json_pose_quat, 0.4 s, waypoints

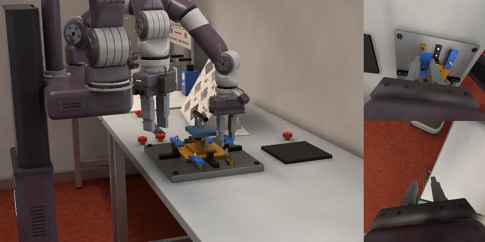R 108 -475 251, 0 -1 -100, 87 49 0, 34. L 412 -173 106, -1 0 -100, -100 2 1, 24. Base. Camera -238 -1699 592, 31 92 -26, 95 -32 -1
{"right": {"position": [0.108, -0.475, 0.251], "rotation": [0.002, 0.503, 0.864, -0.002], "gripper": 0.034}, "left": {"position": [0.412, -0.173, 0.106], "rotation": [0.002, 0.701, -0.713, -0.004], "gripper": 0.024}, "base": [0.000, 0.000, 0.000]}

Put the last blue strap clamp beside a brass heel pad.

{"right": {"position": [0.109, -0.475, 0.251], "rotation": [0.002, 0.503, 0.864, -0.003]}, "left": {"position": [0.412, -0.174, 0.093], "rotation": [0.000, 0.701, -0.713, 0.000], "gripper": 0.000}}
